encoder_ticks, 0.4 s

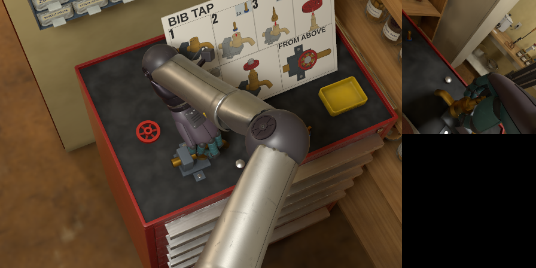R joints 33 82 55 68 109 -98 -3, 539 -123 92, 1 0 -100, -85 -52 0, 32, tips 15 23 124, 24 70 125, 6 70 126, -10 40 66, -22 39 59. Torso joints 964. Base. Camera 1 29 1300, 42 -11 -90, -19 -98 4
2427,2984,2678,2827,3291,929,2009,32,15,23,124,24,70,125,6,70,126,-10,40,66,-22,39,59,964,0,0,2048

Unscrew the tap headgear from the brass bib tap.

2428,2999,2685,2784,3334,912,2055,14,16,32,123,24,67,125,6,64,124,-10,40,65,-21,39,59,964,0,0,2048
